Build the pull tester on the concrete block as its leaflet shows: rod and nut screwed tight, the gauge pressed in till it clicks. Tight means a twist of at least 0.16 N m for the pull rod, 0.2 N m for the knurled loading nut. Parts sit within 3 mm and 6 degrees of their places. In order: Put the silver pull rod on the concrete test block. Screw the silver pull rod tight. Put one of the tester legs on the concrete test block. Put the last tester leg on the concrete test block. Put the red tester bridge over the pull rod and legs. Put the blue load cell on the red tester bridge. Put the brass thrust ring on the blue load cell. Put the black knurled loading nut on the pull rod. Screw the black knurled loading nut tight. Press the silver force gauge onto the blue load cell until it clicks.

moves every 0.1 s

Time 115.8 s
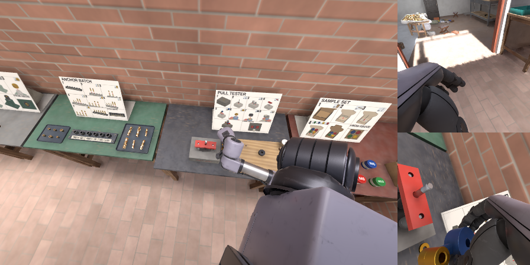C563 R533688335532593516454501589042t515521624i523577625m505578625r487569622l467570609e600641263 L443693173450586515517493598096t515512623i526395624m505394625r484394622l460398603e531640136 E441563

R441476498500488501500
R443483498500490501500
R450491498499493501500
R466499499
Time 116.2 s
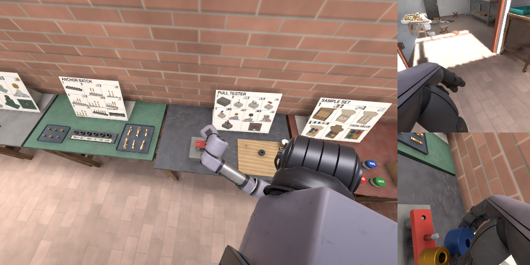C563 R511683334530594520443501582042t515521624i523577625m505578625r487569622l467570609e575651255 L443693173450586515517493598096t515512623i526395624m505394625r484394622l460398603e531640137 E441563

R481505500
R493507500
R498505500
hold
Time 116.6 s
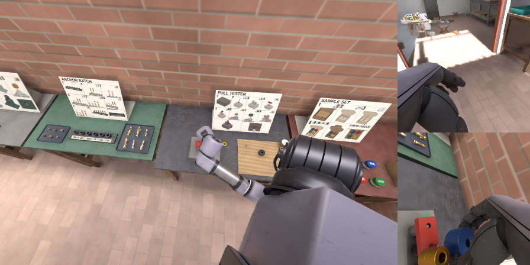C563 R508685334529594520443501582042t515521624i523577625m505578625r487569622l467570609e570652254 L443693173451586515517493598096t515512623i526395624m505394625r484394622l460398603e531640136 E441563

hold
hold
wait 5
R500503500500499500500
R500506499
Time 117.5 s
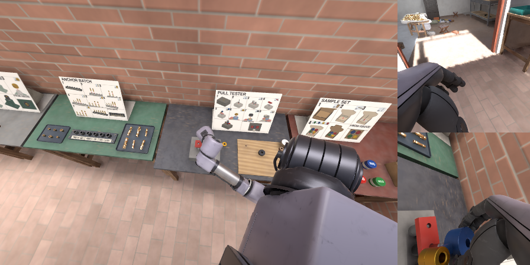C563 R508686334529594520443500582042t515521624i523577625m505578625r487569622l467570609e570652254 L443693173451586515517493598096t515512623i526395624m505394625r484394622l460398603e531640136 E441563

R500508499
R500506499
R499505500
R499504500
